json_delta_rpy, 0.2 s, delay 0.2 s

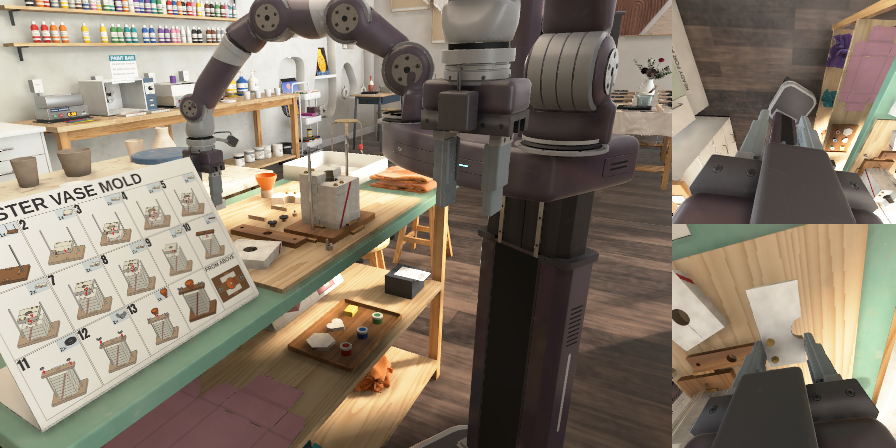R 437 -510 974, 1 0 -100, 46 -89 1, 55. L 340 289 1156, -1 -1 -100, 35 -94 0, 42. Base. Camera 700 655 1307, -45 -83 -34, -88 48 -3

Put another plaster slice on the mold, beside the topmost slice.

{"right": {"position": {"x": -45.8, "y": 7.5, "z": 21.7}, "rotation": {"roll": -0.8, "pitch": -0.3, "yaw": 0.0}, "grip": 0.50}}
